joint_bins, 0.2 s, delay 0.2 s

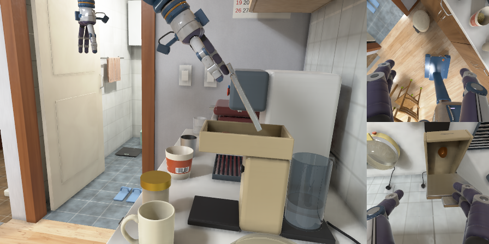R joints 160 13 87 -48 -48 -27, 648 -407 385, 44 -44 -79, 71 71 0, 100, tips 0 -59 146, 12 58 146, -12 58 147. L joints 162 0 73 0 -88 90, 547 225 433, 0 0 -100, 0 -100 0, 126, tips 0 75 145, 12 -74 147, -12 -74 147. Torso joints 748. Camera 245 -855 418, 56 80 -24, 82 -57 3

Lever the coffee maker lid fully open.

115 133 103 127 126 115 201 128 128 128 128 128 128 128 128 128 128 128 128 128 128 128 255 128 128 128 128 128 128 128 128 128 128
